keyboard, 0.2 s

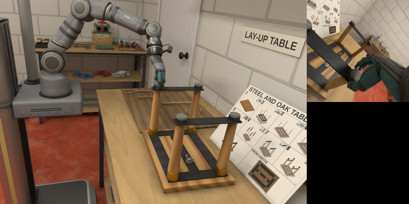R 47 311 889, -1 100 1, 22 1 -97, 41, tips 13 12 104, 20 65 105, 5 66 105. Base. Camera 571, 4 40 92, 100 -9 0

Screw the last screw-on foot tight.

> a1 f1 w1 q23 x1
